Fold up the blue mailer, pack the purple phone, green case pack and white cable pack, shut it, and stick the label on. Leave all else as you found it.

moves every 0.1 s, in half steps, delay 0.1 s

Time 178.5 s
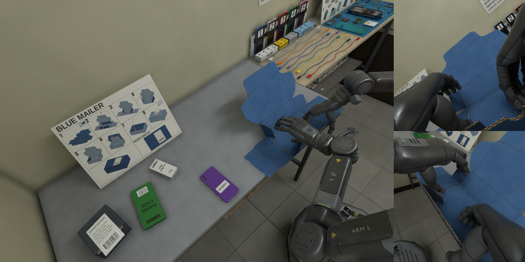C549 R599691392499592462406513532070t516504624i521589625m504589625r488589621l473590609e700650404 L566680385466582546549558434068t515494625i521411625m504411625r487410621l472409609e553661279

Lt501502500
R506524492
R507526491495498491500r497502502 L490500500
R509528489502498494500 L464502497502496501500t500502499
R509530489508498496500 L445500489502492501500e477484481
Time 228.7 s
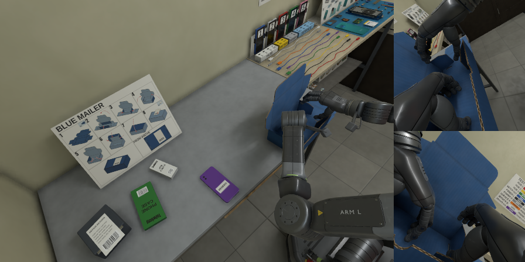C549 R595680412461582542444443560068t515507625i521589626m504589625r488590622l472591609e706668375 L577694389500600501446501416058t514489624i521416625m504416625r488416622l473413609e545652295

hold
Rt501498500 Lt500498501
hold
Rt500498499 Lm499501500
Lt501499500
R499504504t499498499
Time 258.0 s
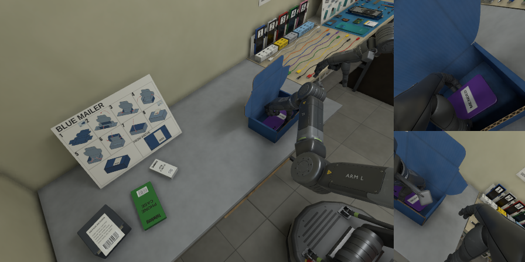C549 R617660434492600497428496569096t515489624i524604625m506604625r490540566l479539559e708646405 L565693417495600496568501427067t514494625i524411625m507411625r490457556l478458551e562650323

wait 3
L498498499
hold
hold
L500498497
L500496497
hold
Lt502484499i499506500
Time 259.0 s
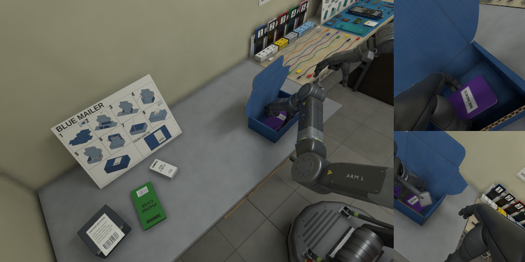C549 R617660434492600497428496569096t515489624i524604625m506604625r490540566l479539559e708646405 L565694417495600496568501427067t514494624i524412625m507412625r490457556l478458551e563650323

hold
Lt502484500m499508500
R520498503 L500498497t500493500i500503500m500504500
R553498517 Lt499500500i501500500m501500500
R578500527 Lt499501500i500499500m500499500
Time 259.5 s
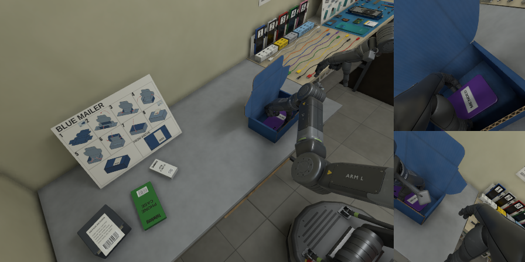C549 R619660434492600497428496569096t515489624i524604625m506604625r490540566l479539559e709646405 L565694417495600496568501427068t516494625i524411625m506411625r490457556l478458551e563650323

R586500530498498499500 L501494498t499502500i500498500m500498500
R565498521 L500478497t500502500i500498500m500498500
R533496511500500500500 L498454499t500503500i500497500m500497500
L496430499t500506500i500494500m500494500r500501502l500501501
R497498498500500500500 L496410499r500502506l501502505
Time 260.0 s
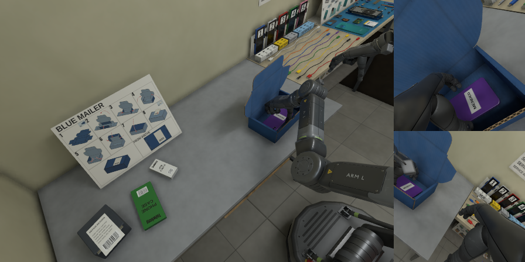C549 R634660440492600496427497569096t515489624i524604625m506604625r490540566l479539559e726639402 L565688417495600496568501427075t515498624i524408625m507408625r490457556l478458551e562650324

L494404485m500497500r500502504l501501504
L489412466r500503504l501502504
L473434438501502498500r500501505l501501504e453494463
L456458411502508497500l500501504e438508427
L442476393504512495500r500499503e432514400
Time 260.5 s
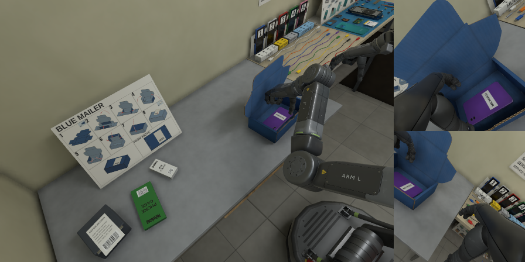C549 R634660440492600496427497568096t515489624i524604625m506604625r490540566l479539559e726639402 L561669409495600498568501426084t515502624i524403625m507404625r490460563l479461557e556646323

L439482390505514494500r500500502e436514388
L441482391506512492500e443506383
L442482393505512494500
L442482393505514494500
L441480394505514494500
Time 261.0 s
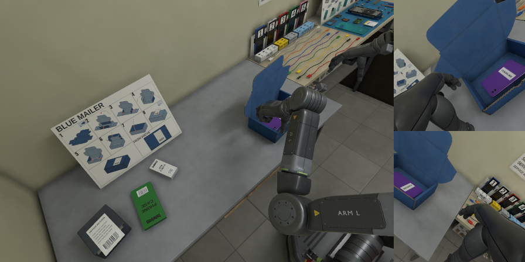C549 R633660440492600496427497568096t515489624i524604625m506604625r490540566l479539559e726639402 L547664383500600503559502419084t515502624i524403625m507404625r490460566l478461559e540648295

L439482393505512494500
L439482393505512494500
L455486418504510495500
L477490459502506497500
hold
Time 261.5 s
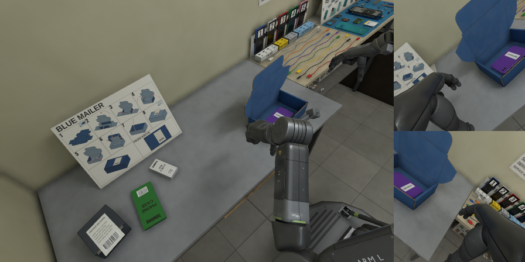C549 R633660439492600496427497568096t515489624i524604625m506604625r490540566l479539559e726639402 L534660360505600507551504414084t515502624i524403625m507404625r490460566l478461559e533640263

hold
hold
R500498500
hold
B501504497
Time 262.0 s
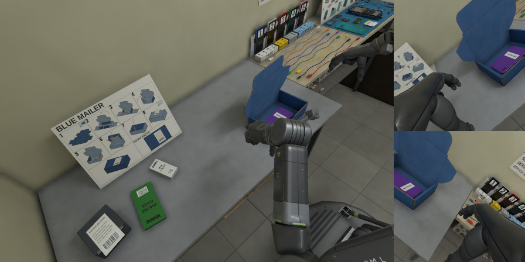C549 R633660440492600496427497568096t515489624i524604625m506604625r490540566l479539559e726639402 L534660360505600507550503414084t515502624i524403625m507404625r490460566l478461559e533640261

B503515491
B506529482
B509542474
B512552468
B514557465
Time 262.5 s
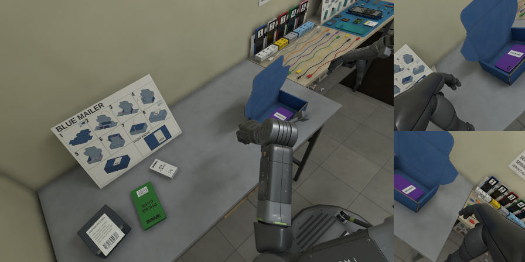C549 R629660434492600496431497573096t515489624i524604625m506604625r490540566l479539559e720639393 L525660360505600507545504411084t515502624i524403625m507404625r490460566l478461559e521639261

B515559463
B513556465
B512550469
B509539476
B506526484
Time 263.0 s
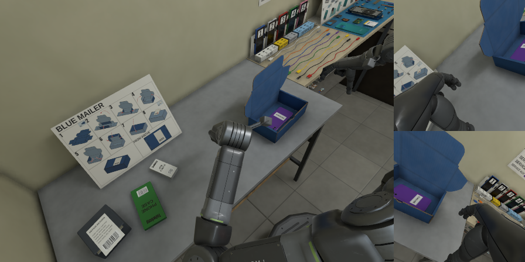C549 R617660423492600498441497580096t515489624i524604625m506604625r490540566l479539559e703639371 L504660363507600506534504406084t515502624i524403625m507404625r490460566l478461559e488640266

B502513492
hold
hold
hold
hold
